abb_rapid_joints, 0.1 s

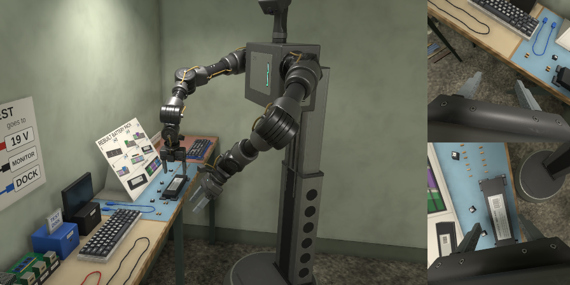R joints 79 -9 -119 57 -73 6 97, 516 -50 87, -9 -18 -98, -89 46 0, 78. L joints 65 47 -120 111 -1 -56 -73, 503 270 79, 64 -6 -77, -9 -100 0, 73. Torso joints 928. Base. Camera 773 1378 703, -28 -91 -31, -96 30 0
T_ROB_R: MoveAbsJ [78.8,-9.1,-119.2,57.4,-72.5,6.3,97.0], vmax, fine, tool0;
T_ROB_R: g_MoveTo 78.4;
T_ROB_L: MoveAbsJ [64.8,47.3,-120.0,111.5,-1.1,-56.2,-73.0], vmax, fine, tool0;
T_ROB_L: g_MoveTo 72.8;
Set_torso [928.1];
Set_base [0.0,0.0,0.0];

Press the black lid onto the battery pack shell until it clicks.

T_ROB_R: MoveAbsJ [80.2,-8.9,-118.2,58.5,-73.9,6.9,97.4], vmax, fine, tool0;
T_ROB_R: g_MoveTo 79.9;
T_ROB_L: MoveAbsJ [64.8,47.2,-119.9,111.4,-1.2,-56.3,-73.0], vmax, fine, tool0;
Set_base [0.0,-0.1,0.0];
